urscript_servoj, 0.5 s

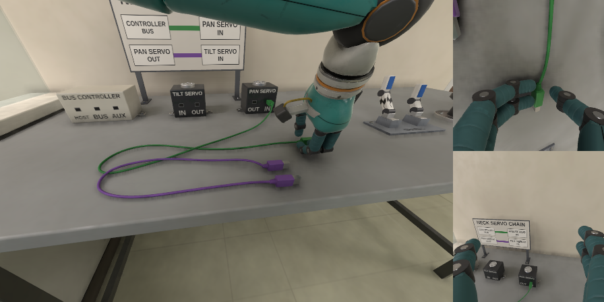R joints 67 38 6 127 50 -82 111, 518 -131 472, 83 56 -7, 56 -83 2, 126, tips 0 -75 146, 12 74 147, -12 74 147. L joints 93 20 -82 85 55 -77 -71, 523 -75 11, 45 -3 -89, 85 34 41, 19, tips 0 37 147, 12 1 140, -12 1 140. Torso joints 468. Base. Head 14 33. Camera 194 21 187, 81 20 -55, 24 -97 0
servoj([1.1768, 0.6677, 0.1015, 2.2129, 0.8720, -1.4390, 1.9405]) # right
rq_move(0) # right
set_thumb([0.000, -0.075, 0.146]) # right
set_index([0.012, 0.074, 0.147]) # right
set_middle([-0.012, 0.074, 0.147]) # right
servoj([1.6191, 0.3575, -1.4326, 1.4921, 0.9647, -1.3362, -1.2312]) # left
rq_move(216) # left
set_thumb([0.000, 0.037, 0.147]) # left
set_index([0.012, 0.001, 0.140]) # left
set_middle([-0.012, 0.001, 0.140]) # left
set_torso([0.468])
set_base([0.000, 0.000, 0.0000])
set_head([0.2422, 0.5799])

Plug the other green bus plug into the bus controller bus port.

servoj([1.1763, 0.6675, 0.1011, 2.2117, 0.8717, -1.4378, 1.9397]) # right
servoj([1.6143, 0.3554, -1.4356, 1.4855, 0.9596, -1.3298, -1.2327]) # left
rq_move(243) # left
set_thumb([0.000, 0.021, 0.146]) # left
set_index([0.012, -0.002, 0.142]) # left
set_middle([-0.012, 0.004, 0.137]) # left
set_base([0.000, 0.000, 0.0002])
